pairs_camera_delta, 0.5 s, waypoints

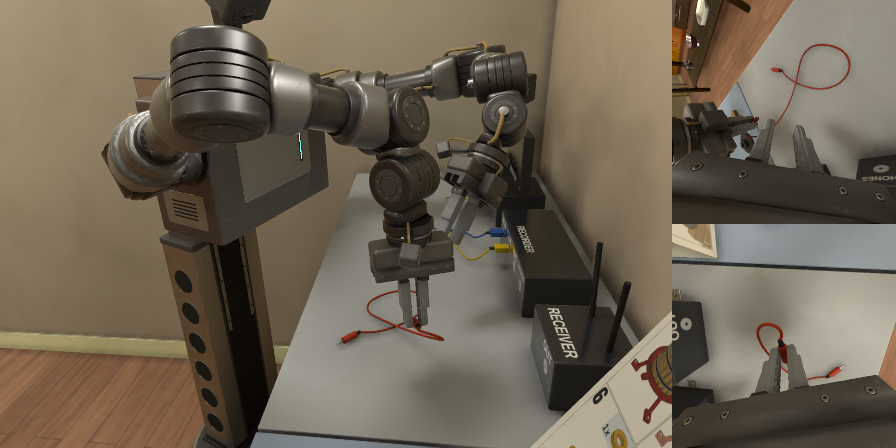R 116 136 731, 12 94 32, -99 15 -7, 11. L 190 16 832, -44 90 1, 72 34 60, 27. Base. Camera 1391, -7 -91 -41

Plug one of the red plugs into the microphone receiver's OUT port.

R: position x=+64 y=+4 z=-15 rotation rx=+11.2 ry=+53.8 rz=+12.9 grip=-11 | L: position x=+0 y=+0 z=+0
